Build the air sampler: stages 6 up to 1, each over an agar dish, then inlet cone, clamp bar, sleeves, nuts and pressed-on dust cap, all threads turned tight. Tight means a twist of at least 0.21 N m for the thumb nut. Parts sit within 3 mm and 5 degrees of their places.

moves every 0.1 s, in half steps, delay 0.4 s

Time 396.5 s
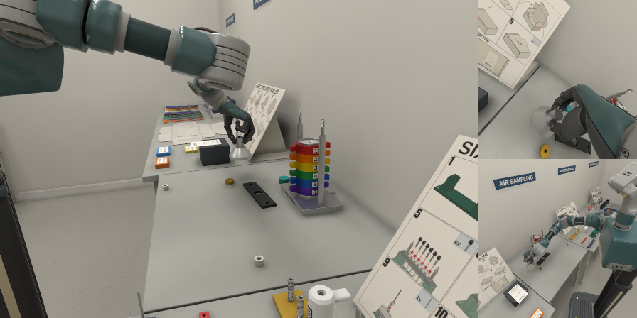C518 R496562496500600500598500521017t515532623i524563625m506564624r490542556l478542551e492499411

R546442405
R546442408
R549444407
R561448421
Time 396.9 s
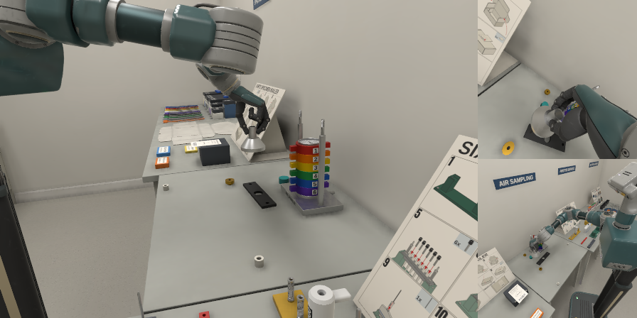C518 R507549476500600500598500521017t515532623i524563625m506564624r490542556l478542551e497490389

R580456440
R588468466e493478475
R583482490
R565492504
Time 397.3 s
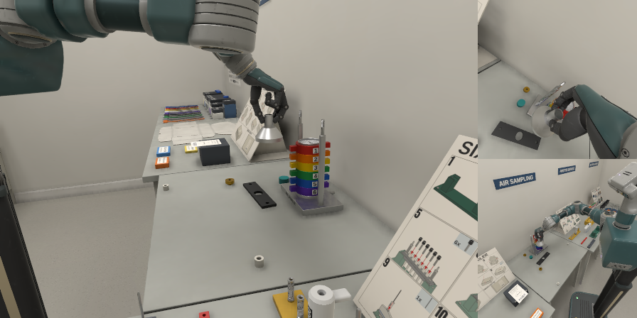C518 R518537456500600500598500521017t515532623i524563625m506564624r490542556l478542551e494482367

R543496509
R522498506
R506498502
hold
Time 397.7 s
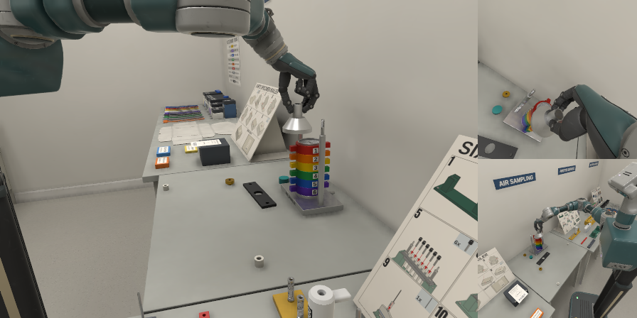C518 R536531447499600500598501520017t515532623i524563625m506564624r490542556l478542551e492478360

R497498500501500498500
hold
hold
R496510502
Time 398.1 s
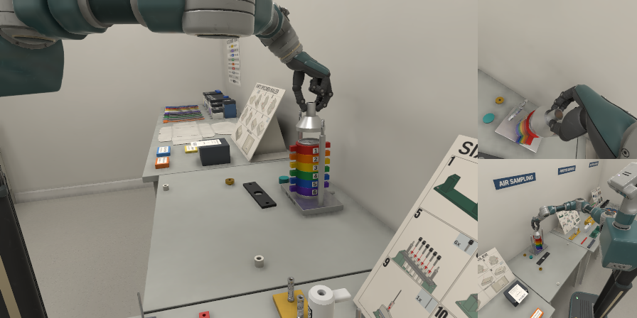C518 R543531449500600500598501521017t515532623i524563625m506564624r490542556l478542551e493479363

R496524502
R497530500
R497528500
R497522500
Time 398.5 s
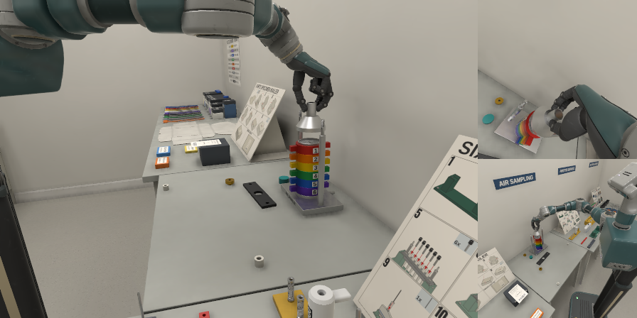C518 R543531448500600500598500521017t515532623i524563625m506564624r490542556l478542551e493479363

R497518500t502515496i498491497m499492497r500501500
R497510500
R497506500
hold
